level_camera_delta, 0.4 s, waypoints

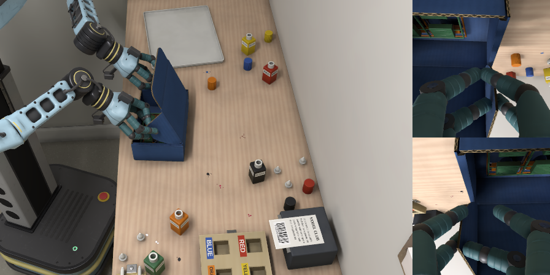R -147 955 844, 76 65 -3, 5 -1 100, 28, tips 18 -22 131, 19 22 131, -19 -13 111, -19 -27 132. L -141 956 1020, 75 66 -3, 2 1 100, 0, tips 19 6 131, 19 -7 130, -19 6 122, -19 22 132. Base. Camera 1903, 0 77 64, 100 0 0

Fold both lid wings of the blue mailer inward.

R498504508500499499501t500499499i500501500m500496496r500507499 L493507496500499499500t500498499i500504498m500502499r500496499 B500500500
